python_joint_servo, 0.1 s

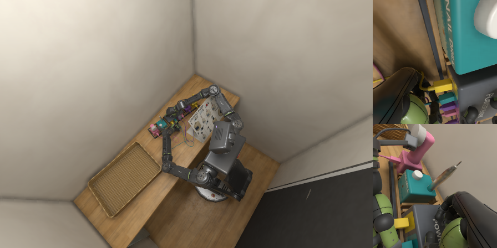R joints 102 35 -124 86 77 -24 31, 612 -139 81, 12 2 -99, 83 55 11, 13, tips 20 25 109, 18 64 108, 6 44 74, -10 40 66, -22 39 60. L joints 60 12 -74 68 95 -49 136, 535 -145 50, 9 -99 -6, 8 -5 100, 0, tips 17 -37 106, 19 -51 108, 6 -45 63, -10 -43 56, -22 -42 51. Torso joints 444. Base. Camera -13 377 1449, 30 -34 -89, -84 -54 -7
right.servo_j([1.783, 0.609, -2.161, 1.505, 1.336, -0.422, 0.541])
right.gripper.move(0.013)
right.move_thumb(0.020, 0.025, 0.109)
right.move_index(0.018, 0.064, 0.108)
right.move_middle(0.006, 0.044, 0.074)
right.move_ring(-0.010, 0.040, 0.066)
right.move_little(-0.022, 0.039, 0.060)
left.servo_j([1.052, 0.204, -1.284, 1.188, 1.657, -0.862, 2.378])
left.gripper.move(0.000)
left.move_thumb(0.017, -0.037, 0.106)
left.move_index(0.019, -0.051, 0.108)
left.move_middle(0.006, -0.045, 0.063)
left.move_ring(-0.010, -0.043, 0.056)
left.move_little(-0.022, -0.042, 0.051)
torso.move(0.444)
base.move(0.000, 0.000, 0.000)

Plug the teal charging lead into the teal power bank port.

right.servo_j([1.780, 0.612, -2.162, 1.508, 1.322, -0.419, 0.551])
right.gripper.move(0.014)
right.move_thumb(0.019, 0.025, 0.108)
right.move_index(0.017, 0.064, 0.108)
right.move_ring(-0.010, 0.040, 0.065)
right.move_little(-0.021, 0.039, 0.060)
left.servo_j([1.054, 0.199, -1.282, 1.179, 1.659, -0.865, 2.373])
left.move_thumb(0.019, -0.047, 0.100)
left.move_index(0.021, -0.043, 0.102)
left.move_middle(0.006, -0.045, 0.065)
left.move_ring(-0.010, -0.042, 0.058)
left.move_little(-0.022, -0.041, 0.052)
